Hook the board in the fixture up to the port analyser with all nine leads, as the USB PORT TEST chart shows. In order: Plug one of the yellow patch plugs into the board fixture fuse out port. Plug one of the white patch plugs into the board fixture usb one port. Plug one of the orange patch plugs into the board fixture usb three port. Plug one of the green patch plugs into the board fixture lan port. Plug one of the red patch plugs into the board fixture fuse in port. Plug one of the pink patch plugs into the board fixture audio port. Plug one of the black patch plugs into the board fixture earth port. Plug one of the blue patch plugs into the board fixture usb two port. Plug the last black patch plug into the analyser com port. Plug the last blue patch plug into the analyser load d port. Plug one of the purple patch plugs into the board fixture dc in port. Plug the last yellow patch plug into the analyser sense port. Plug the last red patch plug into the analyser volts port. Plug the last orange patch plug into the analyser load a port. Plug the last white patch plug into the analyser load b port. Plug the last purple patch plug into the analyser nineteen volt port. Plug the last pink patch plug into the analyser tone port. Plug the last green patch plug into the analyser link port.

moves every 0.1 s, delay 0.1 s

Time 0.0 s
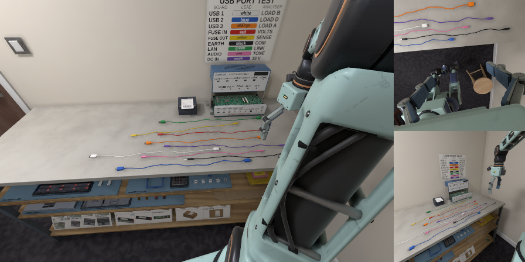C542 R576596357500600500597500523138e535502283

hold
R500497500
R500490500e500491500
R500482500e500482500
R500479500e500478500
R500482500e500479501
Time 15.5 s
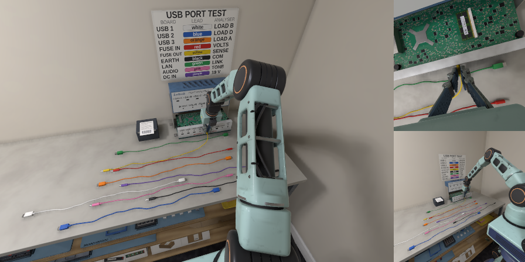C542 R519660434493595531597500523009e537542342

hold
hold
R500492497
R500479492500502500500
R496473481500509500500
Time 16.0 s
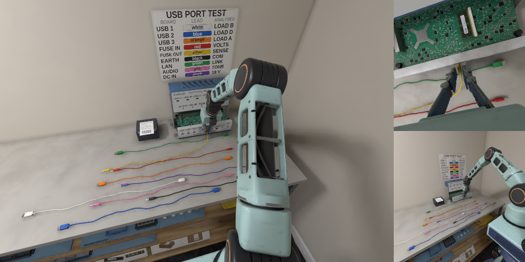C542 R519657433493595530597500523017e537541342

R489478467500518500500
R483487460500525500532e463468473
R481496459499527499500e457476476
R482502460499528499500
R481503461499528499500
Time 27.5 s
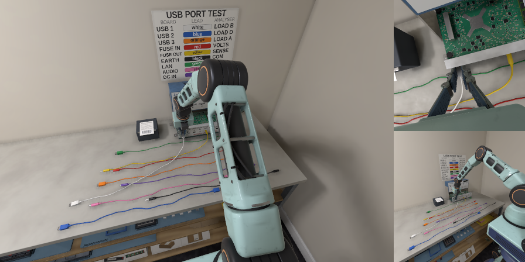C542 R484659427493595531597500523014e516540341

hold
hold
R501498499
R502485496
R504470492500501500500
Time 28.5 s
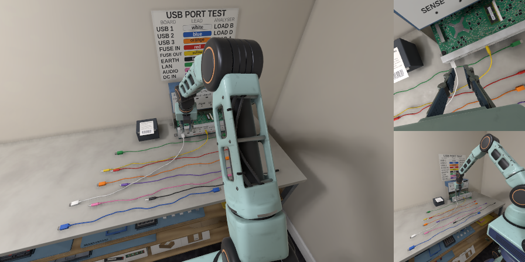C542 R492643420499595532600500503032e517527330

R535507484500528499500e488494491
R535507483500529499500
R534507483499528500500
R534507482499528500500
R535507482499528499500
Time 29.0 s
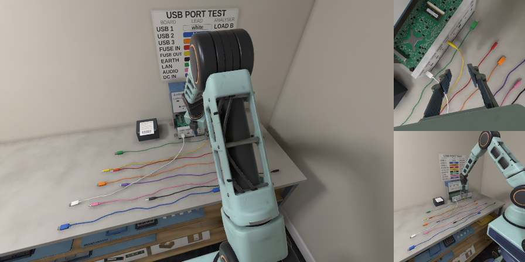C542 R511647411515595528588500452049e511524326

R533507483500528499500
R534508483500528500500
R536509481500528500500
R535512481499526500500
R532519482499521500500
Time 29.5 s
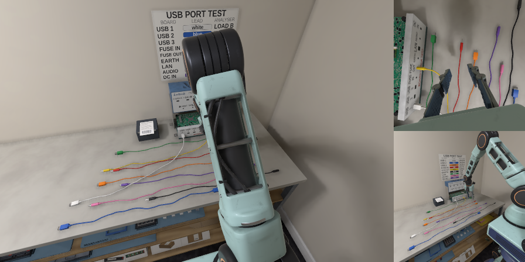C542 R530651401527595516551501414049e508524325

R528524485500514499500
R520521490500507499500
R510515494
R505509497
R503505498
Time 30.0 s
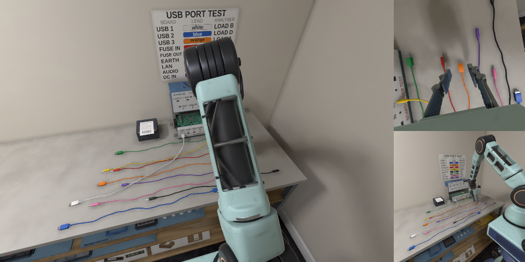C542 R542661394530595509530500405049e509529330

R501501500
hold
hold
R500501500500502500475
R501503500500506500500
R501505500500507500500
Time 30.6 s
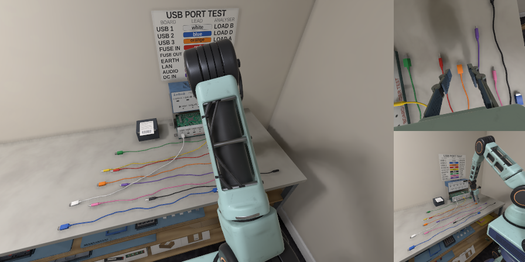C542 R543663393530595508528500404046e508531332

R501506501500504500500
R500506500
R500506500
R500506500
R500506500
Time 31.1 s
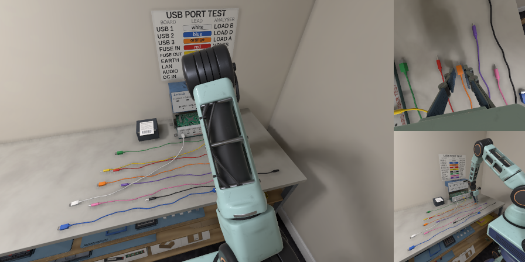C542 R543666393531595507523500403024e508533333

R500505500
R500505500
R500506500
R500500500
hold
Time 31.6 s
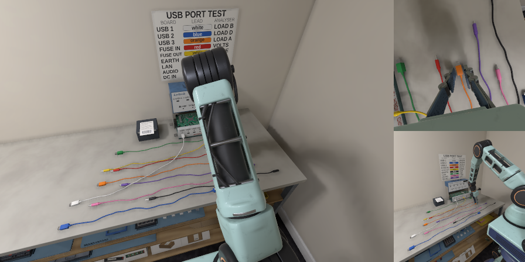C542 R543668394531595507523500403024e507534335

hold
hold
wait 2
R500500500500500500475
hold
R500501500
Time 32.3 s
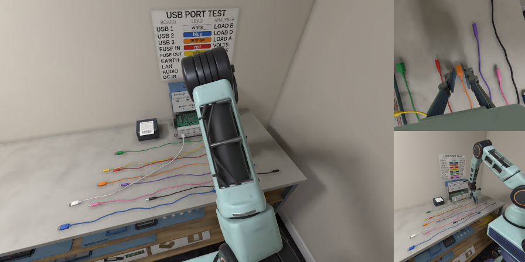C542 R543668393531595507523500403024e507534334

hold
hold
hold
hold
hold
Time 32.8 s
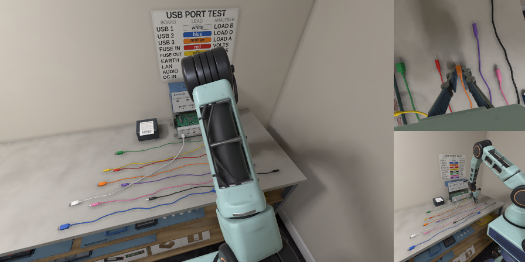C542 R543668393531595507523500403014e507534334

R499484500
R497468502500497500500
R489463507500488500500
R482470512500478500500
R477482516500473500500
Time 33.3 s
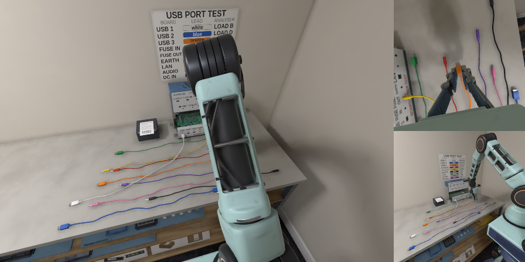C542 R539654396529595513540500408014e509525327

R476493516500473500500
R475498517500472500500
R475498516500472500500
R476498516500472501500
R476499516500472501500
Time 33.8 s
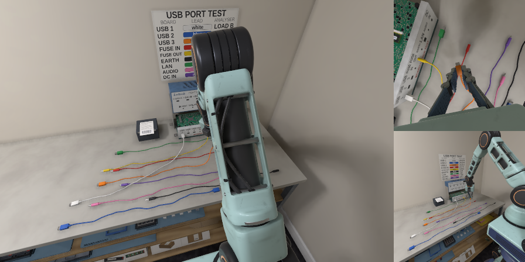C542 R527652404520595524577499437014e512524326

R476499515500472501500
R475499515501472501500
R475499515501472500500
R475499515500472500500
R474501518500471501500
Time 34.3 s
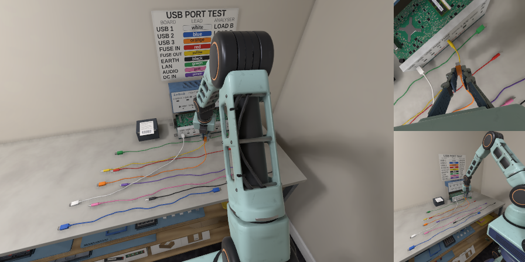C542 R513652413505595531599499485014e520524328

R476505519500473501500
R480513521500480501500
R485519521500488501500
R492518516
R497512511501498500500
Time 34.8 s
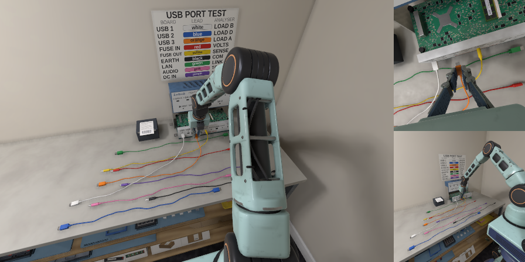C542 R503658424493595529598500522014e529534337

R498505507
R499501505
R499500504
R500500503
hold
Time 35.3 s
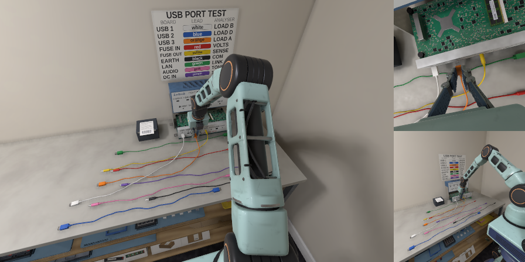C542 R502660427493595530597500523014e528538341

R500500500
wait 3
R500499501
R500498503
R499499505
R499500506
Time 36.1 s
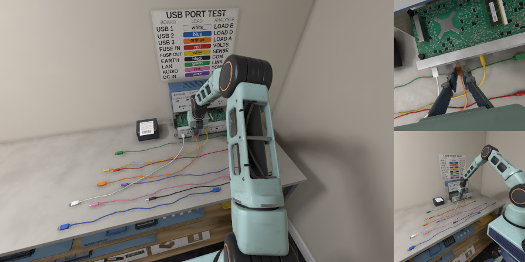C542 R502659428493595530597500523014e528539341

R499500506
R498500507501500500500
R498499508502500501500
R498499509
R497499511503500501500
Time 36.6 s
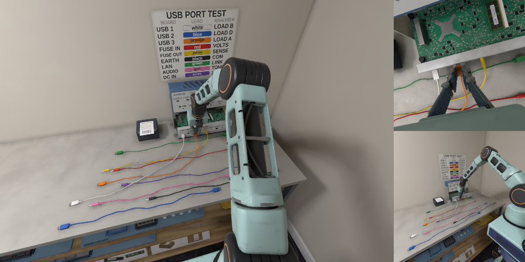C542 R502659430493595530597501523014e528541342

hold
hold
hold
R499499503501500500500
R500500499
R500500498
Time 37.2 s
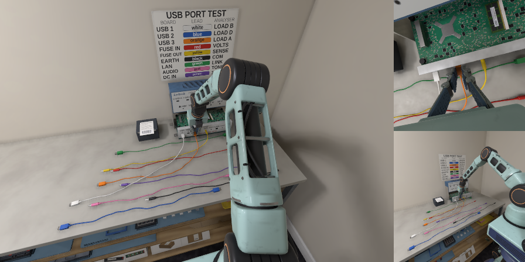C542 R501659431493595530597500523014e528541342

R500500498500500500500
hold
hold
R500500499500500500510
R500500499500500500508
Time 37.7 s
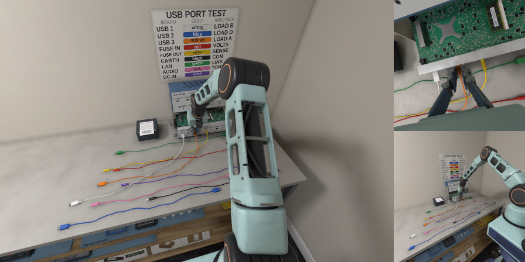C542 R501659431492595531597500522014e528540342

hold
hold
R501491497
R502476494e507485489
R508463493500504500500
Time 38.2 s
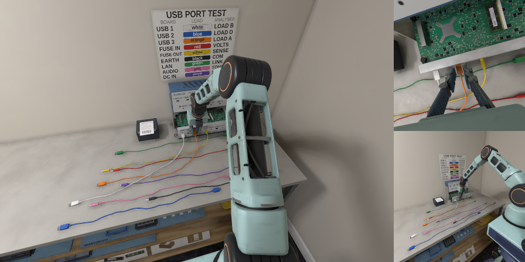C542 R502657429493595531597500523022e528539341

R518459494501512500500
R526470498502519500503
R532491501502525500500
R535507503502528500500
R536512504503529499500
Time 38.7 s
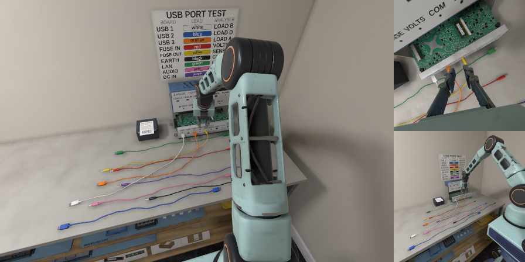C542 R514643428503594535600500490025e527528333

R535511503503528498500
R535511503503528498500
R536513504503528498500
R537515505503529498500
R535519507502525498500
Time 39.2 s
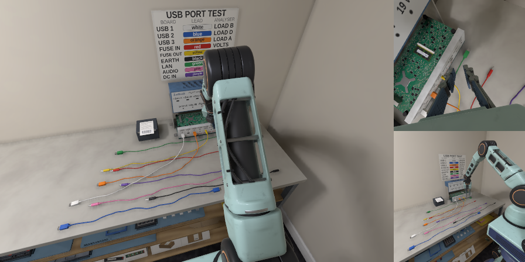C542 R534650430524592533581500441025e517533336

R530525511501517498500
R523525513501510498500
R514519511
R506511506
R503506503500500500500
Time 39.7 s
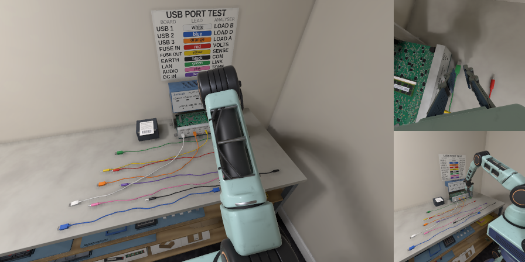C542 R547662435533590528565500424025e515547345

hold
hold
hold
R505501503500501501474
R510502506499502502500
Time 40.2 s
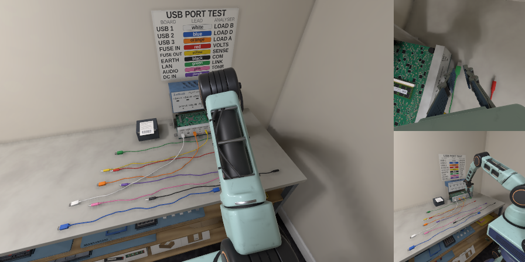C542 R547662436533590527565500424025e515548345

R515504508497503504500
R517503510497503504500
R516503509498502504500
R511502507498502503500
R506501503
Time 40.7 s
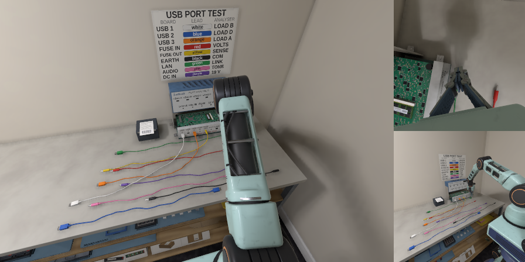C542 R555664440528594522561500421000e524554349

R502501501
hold
hold
R500501500
R500503501
R500505500
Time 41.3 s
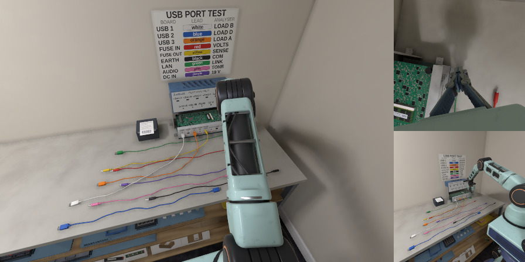C542 R556664440528594521560500420000e526556350

R500506500
R500506500
R500505500
R500505500
R500506500
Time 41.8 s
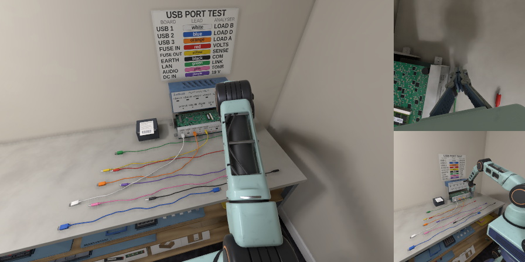C542 R556667441528594521560500420000e526557351

R500506500
R501505500500500500533
R500500500
hold
hold
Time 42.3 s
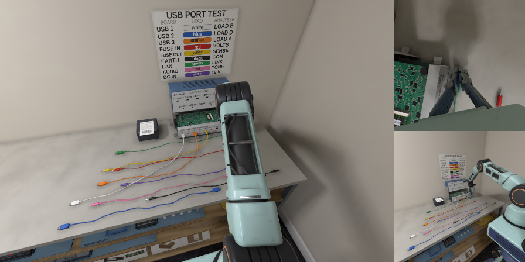C542 R556668441528594521560500420007e526558351

hold
hold
hold
R495503498
R489503496
R481503495
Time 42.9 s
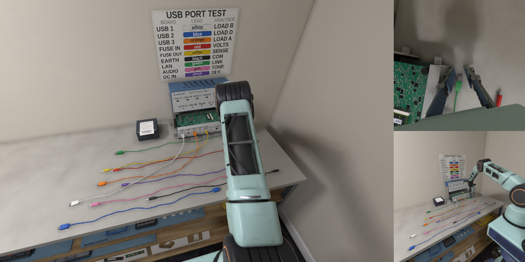C542 R556668441528594521560500420032e526558351

R477503494
R478503495
R483503496500500501467
R490504498
hold
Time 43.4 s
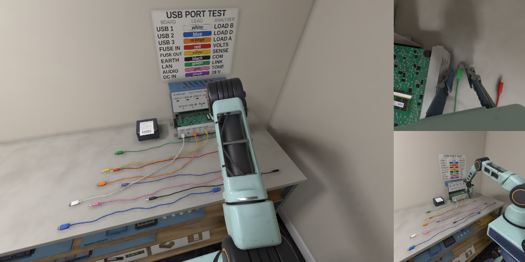C542 R547667438528594521560500420032e520555350

R497504500
hold
hold
hold
hold
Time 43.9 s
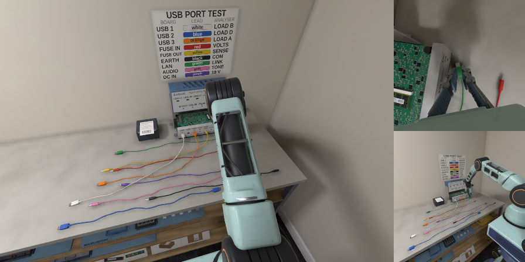C542 R546668438528594521560500420013e520555350

R497502499500493500500
R495500498500485500500
R493497497499479501500
R493494497499474501500
R493492496500472500500
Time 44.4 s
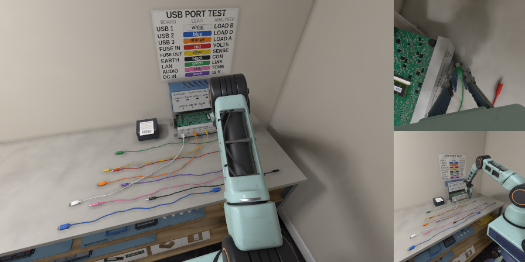C542 R544668437523594526575500433013e522551348

R492492495500472500500
R492493496500471501500
R493493496500472501500
R493493496500472501500
R492493496500473500500
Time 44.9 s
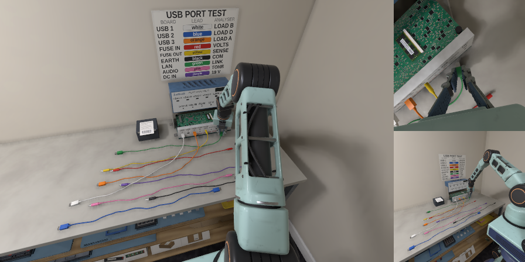C542 R540664435507594534598500481013e537543343

R494494497500477500500
R495496497500482501500
R497498498500488501500
R498499499500493500500
R498499502499496500500
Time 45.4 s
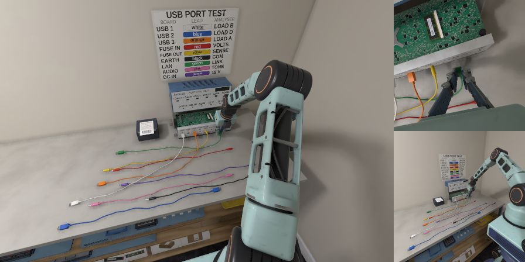C542 R537661433493594534598500519013e550542340

R498500504
R499501504
hold
R500500501
hold
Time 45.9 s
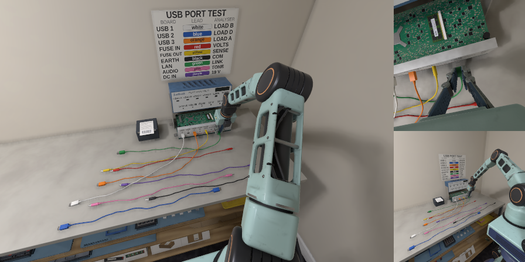C542 R536661435492594533597500523013e551544341

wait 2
R500498501
R501496502
R500496503
R500498504
R499500505
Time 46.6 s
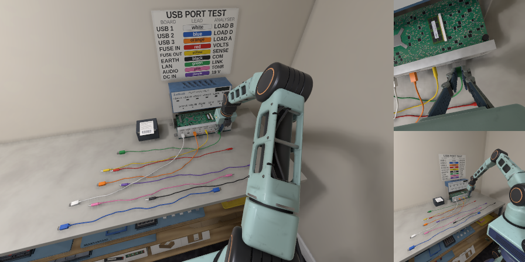C542 R536660436492594533597500523013e551544341

R498501505
R498500506501500500500
R499499507
R499499508502500500500
R498499509
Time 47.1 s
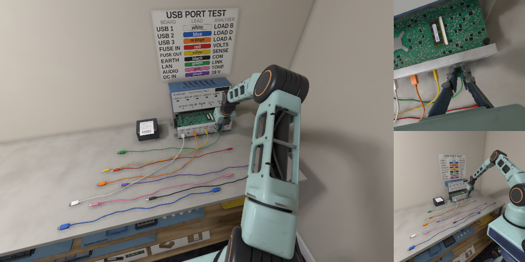C542 R536660438492594533597500523013e550546342

R498499509
R498499511503500501500
hold
hold
R500500501500500500500
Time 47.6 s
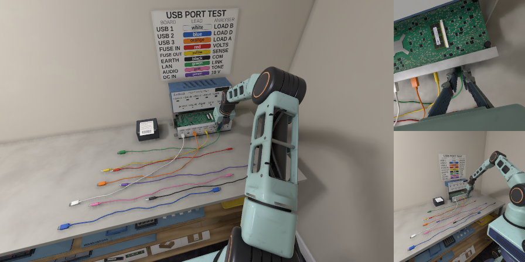C542 R535660440492594534597501523013e550547343

hold
hold
hold
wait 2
R500499500501500500500
hold
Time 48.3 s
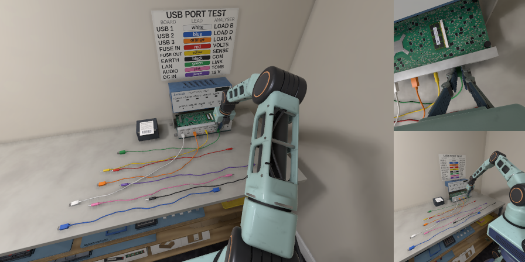C542 R535660439492594533597501523013e550547343

hold
R501499499
R501499498
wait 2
R500499500
hold
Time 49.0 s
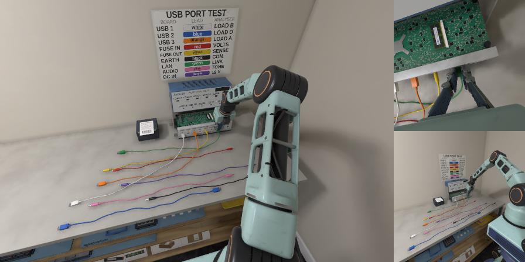C542 R535660439492594534597500523013e550546342

hold
hold
R500500499500500500510
R500500499500500500508
hold
